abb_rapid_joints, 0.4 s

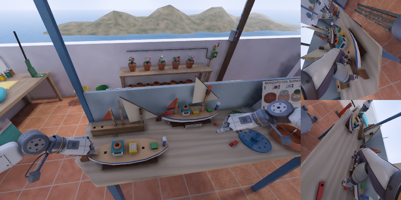R joints 97 90 -112 96 128 -53 -101, 467 -457 135, 34 -6 -94, 15 99 -1, 60, tips 15 -4 124, 15 98 125, 7 44 74, -10 40 66, -22 39 59. L joints 46 71 -63 115 91 -47 -63, 467 245 91, 33 4 -94, -1 100 3, 32, tips 15 -15 125, 15 -81 125, 7 -43 74, -10 -40 66, -20 -35 61. Torso joints 766. Base. Camera 135 -11 640, 78 -11 -61, -13 -99 0
T_ROB_R: MoveAbsJ [96.5,89.5,-112.3,95.5,128.1,-52.9,-100.7], vmax, fine, tool0;
T_ROB_R: g_MoveTo 59.5;
T_ROB_R: Set_thumb [14.9,-3.8,124.3];
T_ROB_R: Set_index [14.6,97.9,125.1];
T_ROB_R: Set_middle [6.6,43.6,73.9];
T_ROB_R: Set_ring [-9.9,40.4,65.9];
T_ROB_R: Set_little [-21.5,39.3,59.1];
T_ROB_L: MoveAbsJ [46.0,70.7,-62.9,115.0,90.8,-46.9,-62.6], vmax, fine, tool0;
T_ROB_L: g_MoveTo 32.0;
T_ROB_L: Set_thumb [14.8,-15.1,124.9];
T_ROB_L: Set_index [14.7,-81.1,124.9];
T_ROB_L: Set_middle [6.5,-43.1,73.8];
T_ROB_L: Set_ring [-9.9,-40.2,66.2];
T_ROB_L: Set_little [-19.9,-34.9,60.8];
Set_torso [765.9];
Set_base [0.0,0.0,0.0];

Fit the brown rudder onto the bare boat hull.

T_ROB_R: MoveAbsJ [91.1,83.6,-113.5,78.0,139.9,-65.6,-127.3], vmax, fine, tool0;
T_ROB_R: g_MoveTo 60.2;
T_ROB_R: Set_thumb [14.9,-3.8,124.6];
T_ROB_R: Set_index [14.9,98.4,124.9];
T_ROB_R: Set_middle [6.6,43.6,73.5];
T_ROB_R: Set_ring [-10.0,40.6,66.0];
T_ROB_R: Set_little [-21.0,38.7,58.2];
T_ROB_L: MoveAbsJ [46.8,71.6,-62.2,116.2,91.4,-47.8,-61.8], vmax, fine, tool0;
T_ROB_L: g_MoveTo 44.8;
T_ROB_L: Set_thumb [14.7,-4.7,124.9];
T_ROB_L: Set_index [14.7,-89.3,124.9];
T_ROB_L: Set_middle [6.6,-43.2,73.5];
T_ROB_L: Set_ring [-9.9,-40.3,65.4];
T_ROB_L: Set_little [-20.3,-36.4,60.0];
Set_base [0.0,-0.1,0.0];
